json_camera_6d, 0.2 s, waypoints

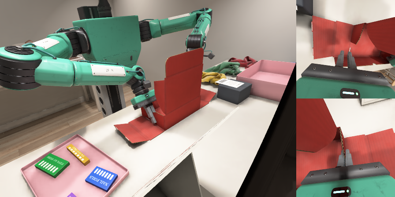R 28 91 641, 42 91 -2, -78 35 -52, 2. L 215 -75 787, -8 98 20, -79 6 -62, 13. Base. Camera 1184, -9 -88 -46
{"right": {"position": [0.028, 0.091, 0.641], "rotation": [0.462, -0.236, -0.855, -0.780, 0.351, -0.518], "gripper": 0.002}, "left": {"position": [0.215, -0.075, 0.787], "rotation": [0.614, 0.204, -0.762, -0.785, 0.063, -0.616], "gripper": 0.013}, "base": [0.000, 0.000, 0.000]}

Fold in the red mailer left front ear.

{"right": {"position": [0.028, 0.104, 0.646], "rotation": [0.456, -0.256, -0.852, -0.780, 0.346, -0.521], "gripper": 0.000}, "left": {"position": [0.189, -0.103, 0.822], "rotation": [0.623, 0.308, -0.719, -0.781, 0.189, -0.595], "gripper": 0.013}, "base": [0.000, 0.000, 0.000]}
